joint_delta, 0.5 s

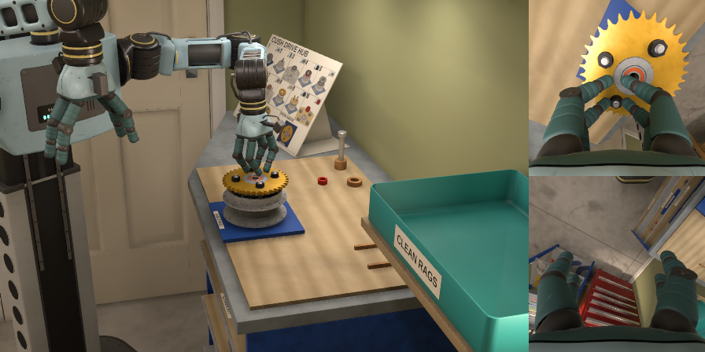R joints 132 17 -126 49 -47 102 114, 560 -192 372, 0 0 -100, 0 100 0, 112, tips 19 -66 131, 19 66 131, -19 66 131, -19 -66 131. L joints 75 75 -72 120 -94 92 -44, 421 303 135, 8 0 -100, 4 -100 0, 8, tips 19 12 131, 19 -12 131, -19 -16 131, -19 15 131. Torso joints 717. Base. Camera 1507 -717 785, -66 63 -41, 69 72 0

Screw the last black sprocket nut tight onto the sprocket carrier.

R500499500499500501500500 L492500504500512490287492t500474484i500537473m500543470r500459470 B500500500
